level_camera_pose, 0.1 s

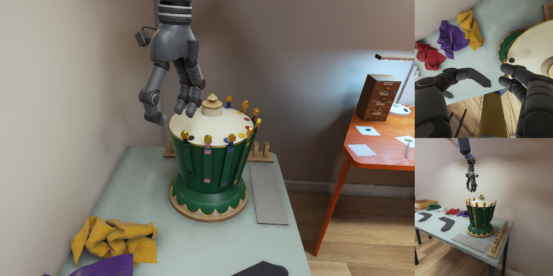R -65 258 516, -5 100 -8, 51 10 86, 60, tips 0 -40 167, 15 43 173, -15 43 172. Base. Camera 619, 1 52 85, 100 -3 0
R484565379495600492551510586060t500500500i500500500m500500500 B500500500

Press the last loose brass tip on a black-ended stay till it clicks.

R486555374499600498551502586069t500494508i500503504m500503504
